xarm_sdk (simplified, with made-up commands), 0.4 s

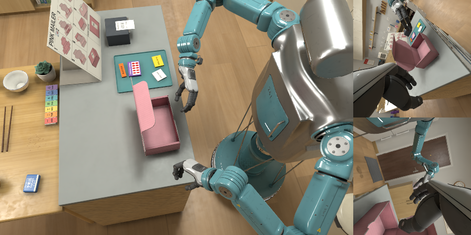R 471 -77 1005, 47 41 -78, -23 91 33, 55, tips 15 12 124, 21 82 125, 4 82 125. L 517 215 1004, 38 17 -91, -42 91 0, 30, tips 16 -24 125, 21 -69 126, 4 -70 125. Base. Camera 612 421 1907, -11 -44 -89, -98 18 4
right.set_servo_cartesian([471.3, -76.7, 1005.5, 156.9, 31.5, -178.4])
right.set_gripper_position(490)
right.move_thumb(15.4, 11.7, 124.4)
right.move_index(21.2, 82.1, 124.9)
right.move_middle(3.9, 82.1, 125.2)
left.set_servo_cartesian([517.0, 215.3, 1003.7, -179.9, 24.9, -155.3])
left.set_gripper_position(266)
left.move_thumb(15.6, -24.4, 124.5)
left.move_index(21.4, -69.4, 125.8)
left.move_middle(4.3, -69.6, 125.3)
base.move(0.0, 0.0, 0.0)

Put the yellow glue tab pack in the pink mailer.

right.set_servo_cartesian([478.4, -91.3, 1001.1, 165.5, 23.0, -180.1])
right.set_gripper_position(493)
right.move_thumb(15.5, 11.5, 124.5)
right.move_index(21.2, 81.9, 124.9)
left.set_servo_cartesian([516.9, 215.3, 1003.3, -179.9, 24.9, -155.3])
left.set_gripper_position(270)
left.move_thumb(15.7, -24.9, 124.5)
left.move_index(21.4, -69.9, 125.8)
left.move_middle(3.8, -69.7, 125.4)
base.move(-0.1, -0.1, 0.0)
